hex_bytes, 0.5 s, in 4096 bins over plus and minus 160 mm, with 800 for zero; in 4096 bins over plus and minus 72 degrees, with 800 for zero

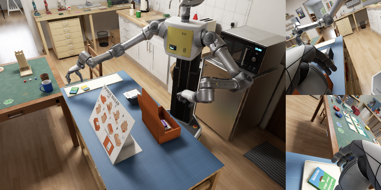R -557 877 1398, -1 100 0, -100 -1 -4, 83, tips 11 1 134, 25 101 135, 6 101 135, -11 101 131. L 271 820 1041, -2 94 35, 72 26 -64, 58, tips 13 -14 134, 25 -88 135, 7 -88 135, -11 -44 71. Base. Camera 992, -1 59 81, 100 1 0

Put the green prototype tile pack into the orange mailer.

7C987E80D7F87F882731C8008008008008008008008008008008008008037FD7FF8008008006FC800800800800800800800800800800800800800800800
